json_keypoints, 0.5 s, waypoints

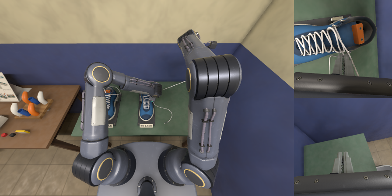R 505 -326 419, -9 -63 -77, -99 14 0, 3. L 528 -42 163, 46 5 -88, 85 -29 43, 3. Base. Head 0 54. Camera 47 0 802, 59 0 -81, 0 -100 0
{"right": {"points": [515.7, -250.1, 511.6, 516.0, -327.5, 419.3, 493.5, -324.4, 419.4]}, "left": {"points": [471.9, -48.1, 269.5, 537.4, -45.7, 168.3, 517.8, -39.0, 158.4]}, "base": [0.0, 0.0, 0.000], "head": [0.000, 0.942]}

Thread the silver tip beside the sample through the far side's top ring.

{"right": {"points": [514.7, -250.7, 511.8, 513.9, -328.2, 419.6, 494.1, -325.5, 419.7]}, "left": {"points": [471.4, -48.9, 271.8, 538.6, -47.4, 171.6, 516.4, -40.2, 160.2]}, "base": [0.0, 0.1, 0.001]}
